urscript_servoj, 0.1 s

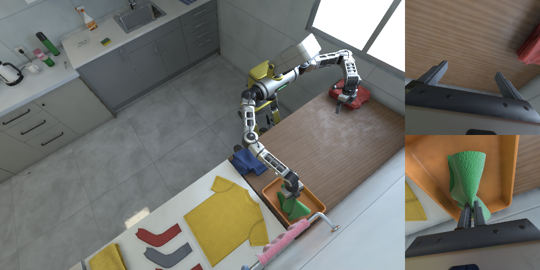R joints 89 42 -94 51 -86 66 -165, 641 -368 130, 33 7 -94, 10 99 11, 8. L joints 80 71 -67 123 82 -94 51, 409 290 201, 26 1 -97, -1 100 0, 109. Torso joints 376. Base. Camera 662 -808 1345, -49 17 -86, 54 83 -14
servoj([1.5608, 0.7294, -1.6490, 0.8835, -1.5044, 1.1586, -2.8748]) # right
rq_move(237) # right
servoj([1.3903, 1.2319, -1.1725, 2.1400, 1.4344, -1.6335, 0.8874]) # left
rq_move(1) # left
set_torso([0.376])
set_base([0.000, 0.000, 0.0000])

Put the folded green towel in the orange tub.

servoj([1.5522, 0.7128, -1.6716, 0.9258, -1.5464, 1.1380, -2.8547]) # right
rq_move(244) # right
set_base([0.000, 0.000, 0.0002])
